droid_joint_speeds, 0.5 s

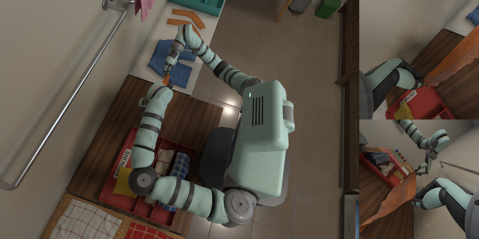R joints 38 45 15 101 139 -114 -11, 487 -261 208, 18 41 -89, 14 89 44, 0, tips 13 34 105, 17 40 105, 5 37 105. L joints 105 30 -69 93 112 -113 121, 488 -52 209, -24 0 -97, -97 0 24, 0, tips 11 -37 104, 19 -39 104, 2 -39 106. Torso joints 202. Base. Camera 315 278 1024, 4 -38 -92, -95 -31 8

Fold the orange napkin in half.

[-0.21, -0.10, 0.09, 0.18, -0.03, -0.02, -0.02, 1.00, 0.000, 0.000, 0.000, 0.000, 0.000, 0.000, 0.000, 0.000, 0.000, -0.06, 0.01, -0.07, 0.21, -0.08, 0.04, 0.17, 0.99, 0.000, 0.000, 0.000, 0.000, 0.000, 0.000, 0.000, 0.000, 0.000, -0.001, 0.000, 0.000, 0.000]
